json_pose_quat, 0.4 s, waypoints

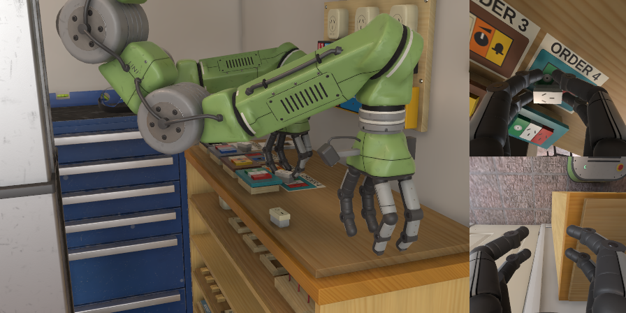R 367 -395 97, 0 0 -100, -3 100 0, 50, tips 18 -33 146, 18 33 147, -18 34 146, -18 -34 147. L 460 131 43, 0 0 -100, 53 -85 0, 11, tips 18 12 146, 18 -14 147, -18 -29 146, -18 30 147. Base. Camera -21 -991 391, 28 93 -25, 95 -30 -2
{"right": {"position": [0.367, -0.395, 0.097], "rotation": [0.001, 0.017, -1.000, 0.000], "gripper": 0.050, "thumb": [0.018, -0.033, 0.146], "index": [0.018, 0.033, 0.147], "middle": [-0.018, 0.034, 0.146], "ring": [-0.018, -0.034, 0.147]}, "left": {"position": [0.460, 0.131, 0.043], "rotation": [0.000, 0.962, 0.274, 0.002], "gripper": 0.011, "thumb": [0.018, 0.012, 0.146], "index": [0.018, -0.014, 0.147], "middle": [-0.018, -0.029, 0.146], "ring": [-0.018, 0.030, 0.147]}, "base": [0.000, 0.000, 0.000]}

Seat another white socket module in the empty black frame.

{"right": {"thumb": [0.018, -0.033, 0.147], "ring": [-0.018, -0.033, 0.147]}, "left": {"position": [0.460, 0.131, 0.058], "gripper": 0.000, "thumb": [0.018, 0.006, 0.146], "index": [0.018, -0.006, 0.147]}}
